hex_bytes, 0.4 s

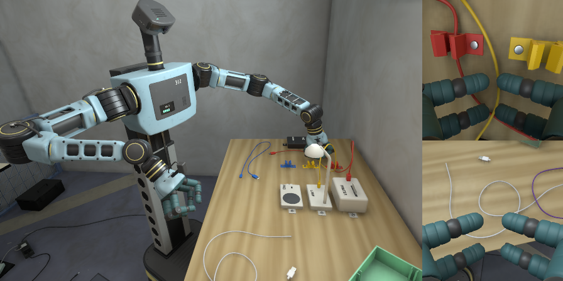R -89 446 506, 61 74 -27, -41 0 -91, 16, tips 19 -16 109, 19 16 109, -19 16 109, -19 -16 109. L 428 597 954, 23 97 -4, -96 23 17, 6, tips 19 11 108, 19 -11 107, -19 -11 107, -19 10 107. Base. Camera 617, -5 43 90, 99 11 0

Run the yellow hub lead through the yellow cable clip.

800800800800800800DBE8008008008008008008008008008008008007FB80280B800800800F118007FA80C8007FE80F8007FA81280080080C800800800
